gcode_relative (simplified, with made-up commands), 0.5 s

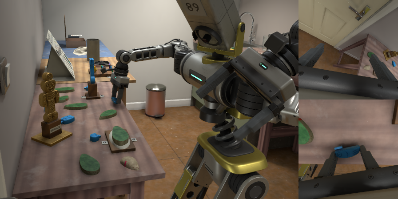R 280 -482 30, 18 4 -98, 18 -98 0, 54. L 278 411 316, 72 -14 -68, 14 -93 34, 110. Base. Camera 569 849 514, -31 -89 -33, -95 31 4

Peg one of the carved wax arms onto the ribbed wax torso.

T1 G91 G1 X13.8 Y-7.8 Z25.7 A12.7 B-8.2 C-13.4 S44.3
